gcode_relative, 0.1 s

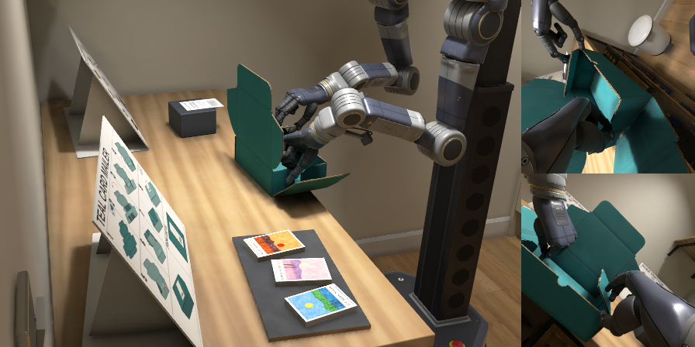R 428 -35 925, 54 4 -84, 81 22 54, 31, tips 15 31 122, 22 86 127, 6 69 123, -10 40 61, -21 39 55. L 493 172 877, 51 17 -85, -10 99 13, 0, tips 16 -43 123, 16 -55 126, 6 -45 63, -10 -43 56, -22 -41 51. Base. Camera 969 1482 1544, -27 -86 -43, -96 28 3

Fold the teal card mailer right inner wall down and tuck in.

T1 G91 G1 X-0.7 Y0.8 Z-1.8 A-1.7 B1.9 C1.2 S33.8
T1 M100 (thumb) -1.0 -5.9 0.9
T1 M100 (index) 0.0 4.3 0.1
T1 M100 (middle) 0.0 1.6 1.2
T1 M100 (ring) 0.0 1.0 0.1
T1 M100 (little) -0.1 1.2 -1.2
